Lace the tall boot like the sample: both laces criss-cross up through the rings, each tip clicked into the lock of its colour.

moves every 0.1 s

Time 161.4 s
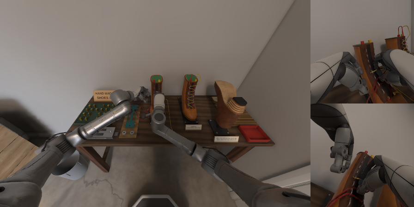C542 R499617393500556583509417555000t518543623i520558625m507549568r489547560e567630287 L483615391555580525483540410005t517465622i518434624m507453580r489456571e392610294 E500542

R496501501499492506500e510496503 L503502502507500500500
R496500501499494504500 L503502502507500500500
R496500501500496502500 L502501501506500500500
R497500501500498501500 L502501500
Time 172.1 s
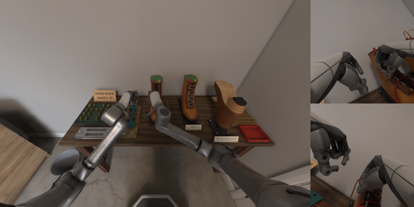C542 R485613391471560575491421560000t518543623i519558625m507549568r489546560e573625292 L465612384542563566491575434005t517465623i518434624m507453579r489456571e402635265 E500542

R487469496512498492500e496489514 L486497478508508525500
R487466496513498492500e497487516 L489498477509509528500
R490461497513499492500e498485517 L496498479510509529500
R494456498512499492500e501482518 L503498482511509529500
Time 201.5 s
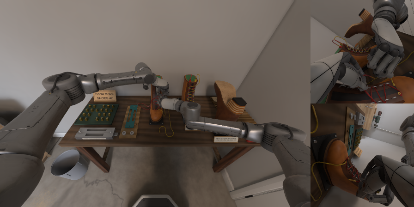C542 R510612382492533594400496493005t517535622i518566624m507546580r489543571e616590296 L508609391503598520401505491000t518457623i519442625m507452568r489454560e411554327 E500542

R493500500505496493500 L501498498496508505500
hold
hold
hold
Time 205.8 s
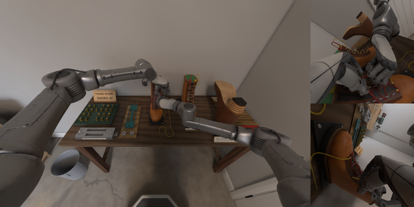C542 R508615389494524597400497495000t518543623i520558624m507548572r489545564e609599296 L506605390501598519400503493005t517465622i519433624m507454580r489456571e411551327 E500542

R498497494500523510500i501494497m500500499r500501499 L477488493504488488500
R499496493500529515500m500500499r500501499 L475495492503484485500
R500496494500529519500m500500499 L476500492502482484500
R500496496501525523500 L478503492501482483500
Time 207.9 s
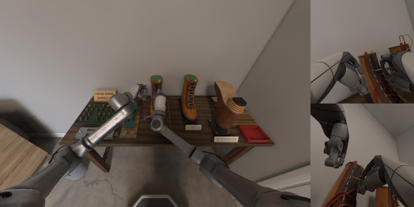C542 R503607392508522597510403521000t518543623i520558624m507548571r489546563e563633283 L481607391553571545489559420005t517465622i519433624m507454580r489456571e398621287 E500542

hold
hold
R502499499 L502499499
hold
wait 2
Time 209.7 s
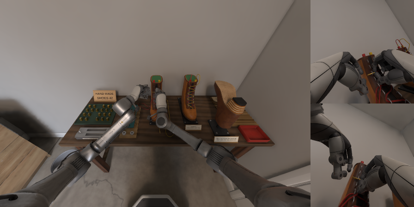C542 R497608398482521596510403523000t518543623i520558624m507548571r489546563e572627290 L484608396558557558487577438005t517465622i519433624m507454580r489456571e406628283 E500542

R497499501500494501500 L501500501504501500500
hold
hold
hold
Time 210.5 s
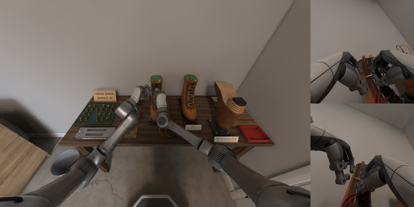C542 R496608399476521595509403523000t518543623i520558624m507548571r489546563e574625291 L486608398564543564494586449005t517465622i519433624m507454580r489456571e414633279 E500542

Rm500500501r500500501 L509502503511501490500
Rr500499501 L509501502507500494500
L507500501503500497500
L505500500501500499500t500499500i500502500
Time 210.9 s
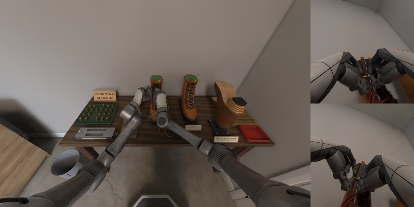C542 R496608399476521595509403523000t518543622i519558624m507548572r489545564e574625291 L490608399569528567503591459005t517465622i519434624m507454580r489456571e425636277 E500542

Lt500496500i500505500
hold
Lt501496500i501505500
Lt501496500i501505500
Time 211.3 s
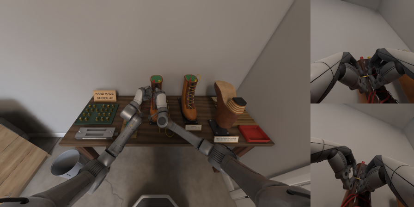C542 R496608399476520595509403523000t518543622i519558624m507548572r489545564e574625291 L490608399569528567503591459000t518461622i519439624m507454580r489456571e426636277 E500542

Lt501496500i501505500
Lt501496501i500505500
Lt501496500
Lt500499499i500502498
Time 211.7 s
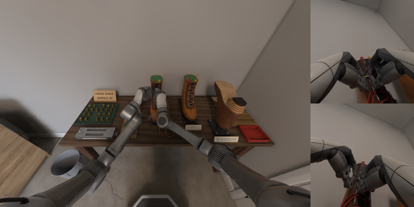C542 R496608399476520595509403523000t518543622i519558624m507548572r489545564e574625291 L490608399569528567503591459000t518458623i519442625m507454580r489456571e426636277 E500542

Lt500496498i501505497m500499498r500500498
Lt501493496i502508495m500500496r500500497
Lt501492497r500500497
Rm500500501r500500501 Lt500493497i501506497m500500497r500500497
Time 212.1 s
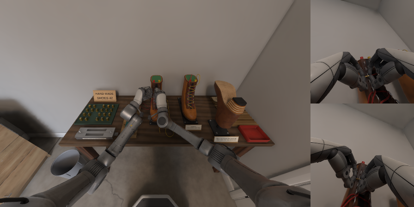C542 R496608399476520595509403523000t518543622i519558624m507548572r489545564e574625291 L490608399569528567503591459000t518457622i520444623m507453577r489456568e426636277 E500542

Lt500495498i500504498m500500497r500500497
Rm500500502 Lt500495498m500500497r500500497
Lt500495498m500500497r500500497
Lt500495498m500500497r500499497
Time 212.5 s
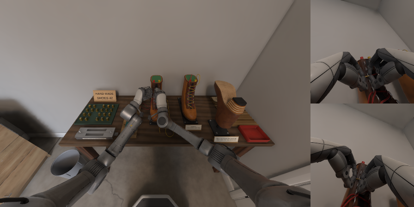C542 R496608399476520595509403523000t518543622i519558624m507547573r489545565e574625291 L490608399569528567503591459000t518458622i520444623m507453573r489456565e426636277 E500542

hold
Lt500495498m500500497r500499498
Rt500502499i500499499m500500502r500500501
Rt499496500i499504500m500499504r500499504 Lt500495498m500499498r500499498
Rt499493500i499507500m500499504r500499506
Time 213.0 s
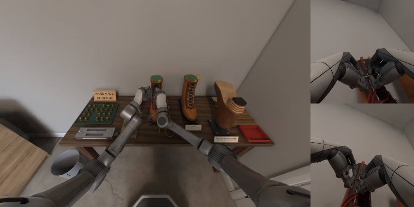C542 R496608399476520595509403523000t518542622i519560624m507547576r489544567e574625291 L490608399569528567503591459000t518458622i520444623m507452570r489455562e426636277 E500542

Rt499492500i499507500m500499504
Rt499493500m500500502
Rt499494501m500500502
Rt499495501m500501502
Rt499495501
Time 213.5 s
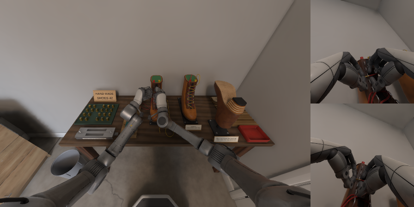C542 R496608399476521595509403523004t517536622i518566624m507547580r489544571e574625291 L490608400569528567503591459000t518458622i520444623m507452569r489454561e426636278 E500542

R500500498 L499499499
R501499495 L498499499
R501498491 L495499498499499501500
R500496488 L491498497498497502500
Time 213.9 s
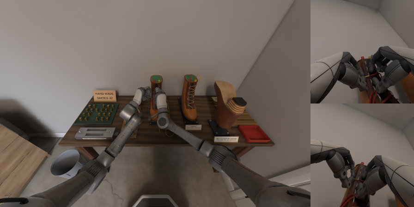C542 R497608396476521595509403524008t517532623i518566624m507547580r489544571e574626290 L488608399568529567502591458000t518458622i520444623m507452569r489454561e425636277 E500542

R498494487498499499500t500501500 L486497496495495503500
R495494487494496497500t500503500 L483496494493493504500
R491494490488493494500 L480495490491492506500
R487492494484491491500e500501499 L478495488491492507500
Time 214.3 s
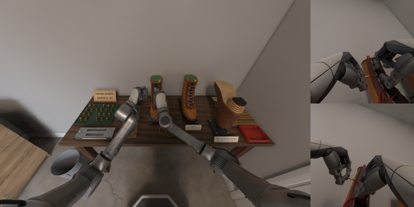C542 R493606392471535589501407536006t517534623i518567624m507547580r489544571e575629286 L480608397558542570501586448000t518458622i520444623m507452569r489454561e421637273 E500542

R485492496485491492500e500495507 L478495488491492506500t500494497m500500499r500499500
R484495498489493494500 L480495489492492505500t500494498i501503499
R488497500494496496500 L485496491494494504500t500493497i501504498
R492499501497499498500 L490497493496496503500t500495498i501503499
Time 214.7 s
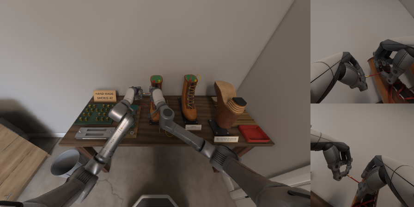C542 R487606392467549581490413549006t517535623i518567624m507547580r489544571e576626290 L472607393548553570501580440000t518457622i520443624m507452569r489454561e416638270 E500542

L496498496498498502500t500495498
R499499499500500500500 L499498498t500495498
Lt500494497i500504498
Lt500495498i500505498
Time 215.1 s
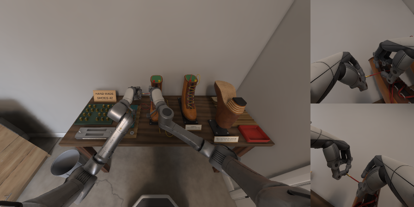C542 R487606392467550580490414549006t517535623i518567624m507547580r489544571e575626291 L471606392546554570500579439000t518457622i520443624m507452569r489454561e415637270 E500542

Lt500495498
Lt500494498
Lt500494498
R499500501 Lt500494498
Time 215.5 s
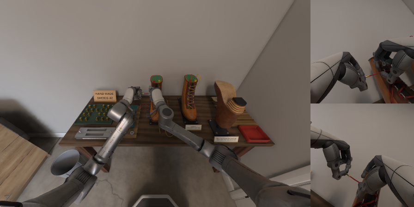C542 R487606392467550580490414549006t517535623i518567624m507547580r489544571e575626290 L471606392546554570500579439000t518457622i519443624m507452568r489454561e415637270 E500542

R498501503501500499500 Lt500494498
R497503506503500499500 Lt500494497
R497505508504500499500 Lt500494497
R497505506503500499500 Lt500494497
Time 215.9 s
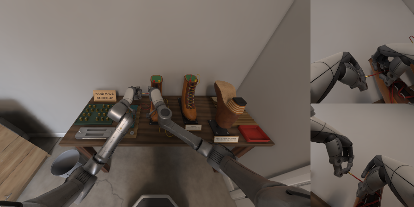C542 R486608395468547582489412546006t517535623i518567624m507547580r489544571e573626291 L471606392546554570500579439000t518457622i519443624m507452568r489454561e415637270 E500542

R497503504502500499500 Lt500494498
Lt500494498
R500499500 Lt500494498
Lt500494497
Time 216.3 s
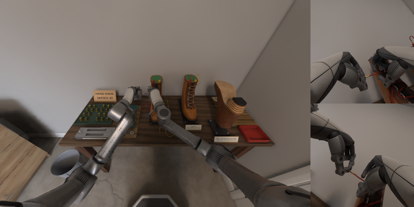C542 R485608396469546583488411545006t517535623i518567624m507547580r489544571e571626291 L471606392547554570500579439000t518457622i519443624m507452568r489454561e415637270 E500542

Rt501504500i501496500 Lt500494497
Rt501506500i501494500 Lt500494497
Lt500494497
Rt501506500i500494500 Lt499494498
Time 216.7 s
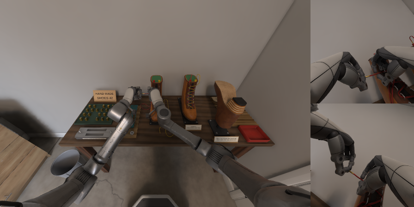C542 R485608396469546583488411545000t518540623i519561624m507547580r489544571e571626291 L471606392547554570500579439000t518457622i519443624m507452568r489454561e415637270 E500542

Rt501506500i500494500 Lt499494498
Rt501506500 Lt499494498
Rt501507499i501494498 Lt499494497
Rt501504498i501497498 Lt499494497
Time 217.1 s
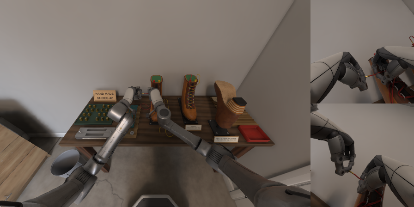C542 R485608396469546583488411545000t518543624i519559625m507547580r489544571e571626291 L471606392547554570500579439000t518457622i519443624m507452568r489454561e415637270 E500542

R502499499t501507497i501493497m500500499r500500499 Lt499494497
R505499500t501510496i501491495m500500496r500500497 Lt499494497
R506499501t501510496 Lt499494497
Rt501510496i502491496m500500496r500500497 Lt499494497i501506497
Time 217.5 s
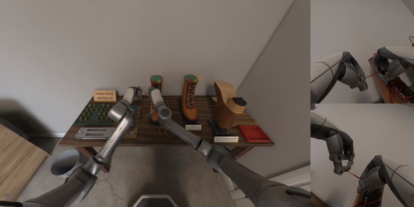C542 R486608396468546583488411545000t518543623i519559625m507547577r489544568e572626291 L472606392547554570500579439000t518457622i519443624m507452568r489454561e415637270 E500542

Rt501509496m500500497r500500497 Lt499493497i501507496m500499500
Rm500500497r500500497 Lt500492496i502508495
Rm500500497r500500497 Lt500490496i502509495r500500499
Rm500500497r500501497 Lt500495498i501505498
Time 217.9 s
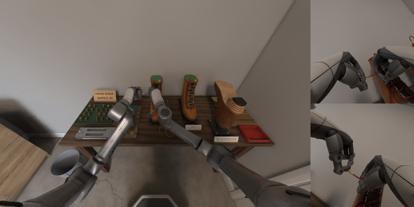C542 R486608396468546583488411545000t518543623i520559625m507547573r489544565e572626291 L472606392547554570500579439000t518457622i520443624m507451568r489453561e415637270 E500542

Rm500500497r500501497 Lt500499500i499500500m500501500r500500501
Rm500500497r500501497 Lt500501500i499499500r500500501
Rm500500497
R501499499m500501497r500501498 Lt499504500i499496500m500501503r500501503
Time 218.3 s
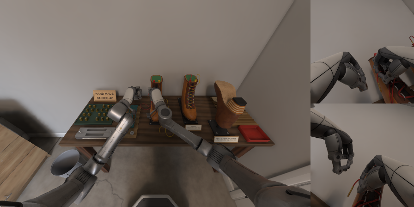C542 R487608397469546583488411545000t518543623i520559625m507547569r489545561e573626291 L471606392546554570500579439000t518458622i519442624m507452568r489454561e415637270 E500542

Lt499507500i499493500m500500505r500502506
Rr500502499 Lt499507500i499492499m500501504r500503507
Lm499500508r500502506
Lm499500506r500501504
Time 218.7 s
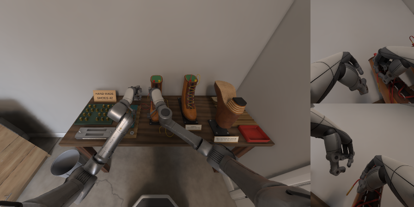C542 R487608397469546583488411545000t518543623i520559625m507548568r489547560e573626291 L471606392546554570500579439005t517465622i518434624m507453576r489457569e415637270 E500542

hold
L499499499m500500502r500500502
R499498497 L496498497m500500502r500500501
R498497496 L492496494500500502500
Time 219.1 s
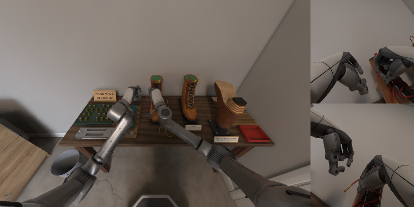C542 R486608396468546583488411545000t518543623i520559625m507548568r489547560e572626291 L470606392546554570500579439005t517465622i518433624m507453579r489457571e414637270 E500542

R496494494501500499500 L487494491500500506500
R493487493503500497500 L485493487500501512500
R489479494505500495500 L486494483502502520500
R487473495507500494500e496490514 L488494480505503526500
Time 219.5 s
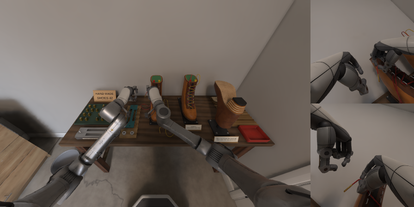C542 R484603394470544585484410541000t518543623i520559625m507548568r489547560e572625292 L464604387537561570486579440006t517465622i518433624m507453579r489457571e401633270 E500542

R487468496508500493500e496487517 L489495479507505529500
R489463497508500493500e497485518 L493496480507506529500
R492458498508500493500e498482519 L500497482507506529500
R496454499508500493500e501478521 L507497485508507529500
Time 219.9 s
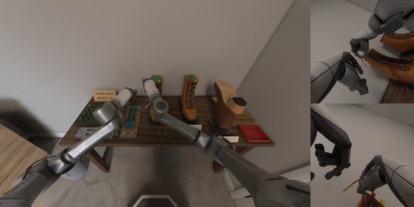C542 R479588394475537589475408531000t518543623i520558625m507548568r489547560e571619300 L461603379515564575449570450006t517465622i518433624m507453579r489457571e383620272 E500542

R499450500508500493500e503475523 L511497487508508528500
R500448500507500494500e503472524 L514497488508508527500
R500447500507500494500e503469524 L514497489508509526500
R499445500506500494500e502466524 L513497490507509525500
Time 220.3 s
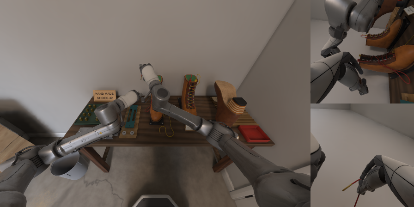C542 R478567395478529593466408521000t518542623i520558625m507548568r489547560e573607309 L465602374499556583419548466006t517465622i518433624m507453579r489457571e374607279 E500542

R499442500505500496500e500464524 L513498493505509521500
R499440500504500497500e499461524 L514498495504508517500
R498438500503500498500e497457523 L513498498504508514500
R498437500502500498500e495454522 L514498498504508513500
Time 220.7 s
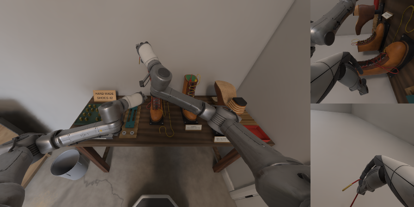C542 R477538396480525595461409515000t518542623i520558625m507548568r489547560e573590319 L471601373494548588405524481006t517465622i518433624m507453579r489457571e372596287 E500542

R498436500e494453520 L514498498504508512500
R498437500502500499500e494453517 L514498498505509512500
R498436500502500499500e495453514 L514498498507510512500
R498439500502500499500e492453512 L513498497507510510500
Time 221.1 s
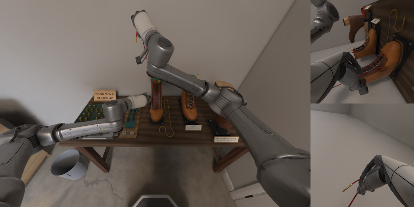C542 R476512397480523595459410514000t518542623i520558625m507548568r489547560e570570327 L477601372498539592400507495006t517465622i518433624m507453579r489457571e373589293 E500542

R498443500502500499500e492456509 L511498497507510508500
R498449499e493460506 L508498497506509506500
R497458497501500499500e492468504 L504499497505507503500
R498469497e492477503 L502499497503504501500
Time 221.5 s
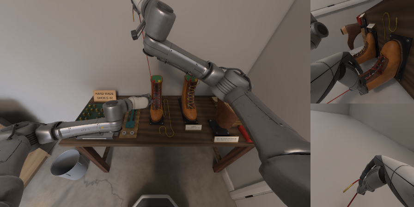C542 R474492397481522596457410512000t518542623i520558625m507548568r489547560e568552330 L480600372506531595400500507006t517465622i518433624m507453579r489457571e372586294 E500542

R498479498e493486502 L501499498501502500500
R500488499e496493501
Re498499501
hold
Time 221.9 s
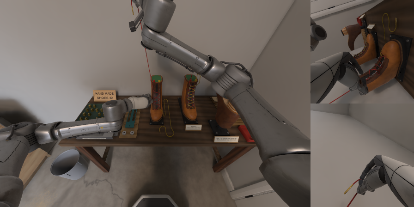C542 R474488397481522596457410512000t518542623i520558625m507548568r489547560e566548330 L480600372507531595400500508006t517465622i518433624m507453579r489457571e372586294 E500542

hold
hold
R501499498
hold
